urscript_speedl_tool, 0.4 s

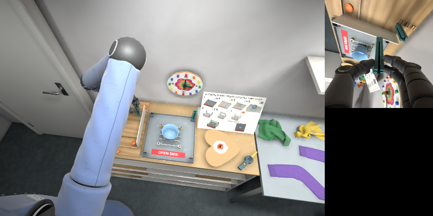R -177 1043 660, 55 83 10, -17 -1 98, 17, tips 0 -20 176, 15 20 178, -15 19 178. Base. Camera 1312, 0 85 53, 100 0 0

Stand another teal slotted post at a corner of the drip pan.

speedl(in_tool([-0.080, -0.226, 0.114, -0.36, 0.00, -0.52]), a=5)
rq_move(251)
set_thumb([0.000, 0.000, 0.000])
set_index([0.000, 0.000, 0.000])
set_middle([0.000, 0.000, 0.000])
set_base([0.000, 0.000, 0.000])
